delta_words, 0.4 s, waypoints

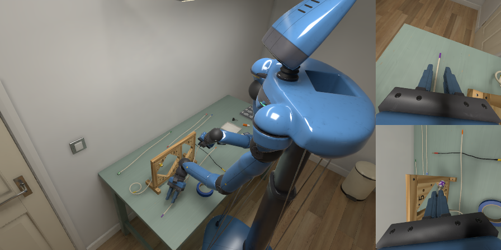R 120 956 1076, -29 79 55, 77 53 -36, 4. L -59 1141 786, -35 74 -57, -85 0 53, 29. Base. Camera 1215, 2 60 80, 100 -4 0

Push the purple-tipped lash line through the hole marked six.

R right 0 tipaway 0 close 4 L left 20 down 31 near 27 cw 2 B500500500
